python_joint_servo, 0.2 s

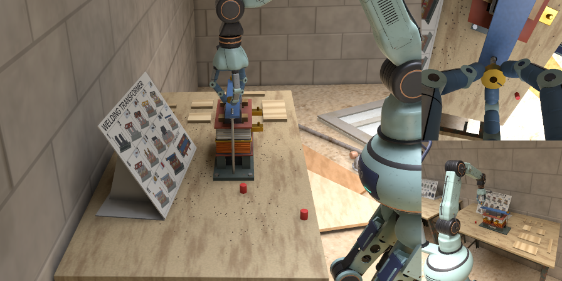R joints 4 12 98 1 63 -164, 464 -28 251, 0 0 -100, -94 34 0, 21, tips 0 -17 146, 18 10 146, -16 9 146. Torso joints 289. Base. Camera 655 1386 802, -8 -90 -43, -99 11 -4
arm.servo_j([0.063, 0.218, 1.703, 0.010, 1.095, -2.857])
arm.gripper.move(0.021)
arm.move_thumb(0.000, -0.017, 0.146)
arm.move_index(0.018, 0.010, 0.146)
arm.move_middle(-0.016, 0.009, 0.146)
torso.move(0.289)
base.move(0.000, 0.000, 0.000)

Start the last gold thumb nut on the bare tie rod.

arm.servo_j([0.065, 0.230, 1.736, 0.009, 1.045, -2.859])
arm.gripper.move(0.006)
arm.move_thumb(0.000, -0.006, 0.141)
arm.move_index(0.002, 0.001, 0.138)
arm.move_middle(-0.001, 0.001, 0.138)
